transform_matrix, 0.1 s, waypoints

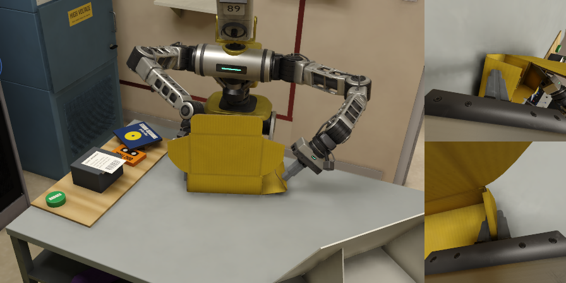R 598 -39 29, 47 7 -88, 16 -99 1, 9. L 556 260 54, 20 -64 -74, 13 -73 67, 0. Camera 1773 284 933, -83 -18 -54, -22 98 1
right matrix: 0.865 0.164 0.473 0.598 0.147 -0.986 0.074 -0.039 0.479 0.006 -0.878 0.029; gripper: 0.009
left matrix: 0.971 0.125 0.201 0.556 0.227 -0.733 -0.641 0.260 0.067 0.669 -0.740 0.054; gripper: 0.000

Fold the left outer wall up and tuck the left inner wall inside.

right matrix: 0.854 0.163 0.494 0.598 0.142 -0.987 0.079 -0.035 0.500 0.003 -0.866 0.025; gripper: 0.006
left matrix: 0.954 0.119 0.277 0.559 0.278 -0.698 -0.660 0.232 0.115 0.707 -0.698 0.067
